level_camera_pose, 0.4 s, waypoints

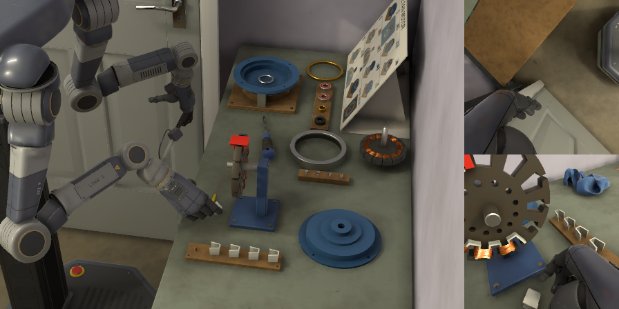R -53 1245 1412, 49 75 45, 61 8 -79, 26, tips 15 18 125, 15 75 125, 6 44 74, -10 40 66, -21 39 60. L -204 1340 1937, -67 68 31, -68 -73 12, 96, tips 15 12 123, 21 -106 124, 4 -106 125, -12 -107 122, -28 -104 102. Base. Camera 2082, 0 61 79, 100 0 0
R487811603549575545561508421026t500500500i500500500m500500500r500500500l500500500 L449835734433568531432427512096t500500500i500500500m500500500r500500500l500500500 B500500500

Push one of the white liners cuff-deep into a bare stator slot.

R488817604549575545561508421026t500501500l500500499 L449835734434569530432428514096
